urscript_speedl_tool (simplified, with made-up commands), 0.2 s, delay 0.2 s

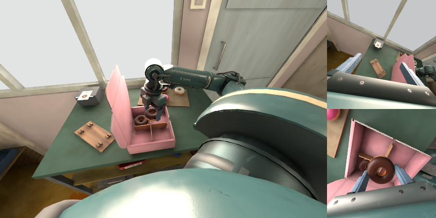R -52 368 353, -10 100 -1, 71 6 -71, 69. L -393 28 129, -16 55 82, 95 -16 29, 110. Base. Head -44 44. Camera 478, 0 69 72, 100 0 0

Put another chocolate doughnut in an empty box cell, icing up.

right: speedl(in_tool([-0.144, 0.024, 0.038, -0.02, -0.03, -0.01]), a=5)
right: rq_move(99)
left: speedl(in_tool([0.000, 0.000, 0.000, 0.00, 0.00, 0.00]), a=5)
left: rq_move(0)
set_base([0.000, 0.000, 0.00])
set_head([0.00, 0.00])
